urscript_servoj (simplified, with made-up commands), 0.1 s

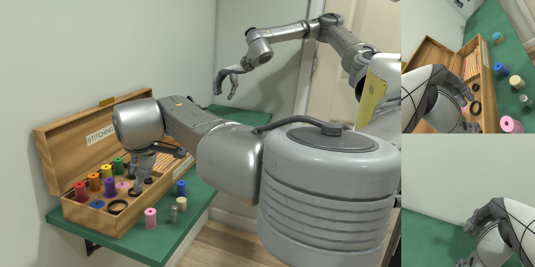R joints 89 94 -86 117 -118 57 -101, 592 -371 166, 18 8 -98, 92 -36 14, 47, tips 13 19 134, 25 82 136, 7 82 136, -12 83 132. L joints 65 83 -65 118 101 -41 -31, 616 281 119, 23 -1 -97, -30 95 -8, 37, tips 14 -24 134, 25 -78 135, 7 -77 136, -11 -78 131. Torso joints 621. Base. Camera 296 808 498, 29 -87 -39, -95 -32 3
right: servoj([1.5487, 1.6390, -1.5056, 2.0428, -2.0610, 0.9959, -1.7623])
right: rq_move(140)
right: set_thumb([0.013, 0.019, 0.134])
right: set_index([0.025, 0.082, 0.136])
right: set_middle([0.007, 0.082, 0.136])
right: set_ring([-0.012, 0.083, 0.132])
left: servoj([1.1361, 1.4490, -1.1309, 2.0606, 1.7710, -0.7114, -0.5345])
left: rq_move(164)
left: set_thumb([0.014, -0.024, 0.134])
left: set_index([0.025, -0.078, 0.135])
left: set_middle([0.007, -0.077, 0.136])
left: set_ring([-0.011, -0.078, 0.131])
set_torso([0.621])
set_base([0.000, 0.000, 0.0000])

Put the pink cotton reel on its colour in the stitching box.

right: set_thumb([0.014, 0.019, 0.134])
left: servoj([1.1133, 1.4553, -1.0828, 2.0271, 1.9332, -0.7865, -0.7861])
left: rq_move(161)
left: set_middle([0.007, -0.078, 0.136])
set_base([0.000, 0.000, -0.0003])
